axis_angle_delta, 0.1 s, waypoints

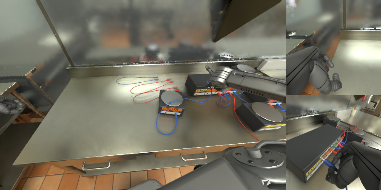R 438 -570 157, 45 -4 -89, -8 -100 1, 1, tips 15 29 91, 16 47 92, 6 38 54, -9 36 48, -18 35 43. L 562 361 209, 20 -50 -84, -94 -34 -2, 8, tips 15 -25 90, 15 -54 91, 5 -36 62, -8 -34 55, -18 -33 50. Base. Head -20 45. Camera 129 -28 561, 66 -24 -71, -34 -94 0

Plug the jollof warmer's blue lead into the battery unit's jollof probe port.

right position: -1.0 -5.2 0.4; rotation: -0.51 0.11 -0.86 6.2; gripper: 0.0; thumb: 0.0 0.4 -0.2; index: 0.1 -0.4 -0.2; middle: 0.0 0.0 0.0; ring: 0.0 0.0 0.0; little: 0.0 0.0 0.0
left position: 0.0 0.0 0.0; rotation: 0.26 0.92 0.31 0.1; gripper: 0.8; thumb: 0.0 0.0 0.0; index: 0.0 0.0 0.0; middle: -0.1 0.0 0.0; little: 0.0 0.0 0.0
base: 0.0 0.0 -0.1
head: 0.2 0.0
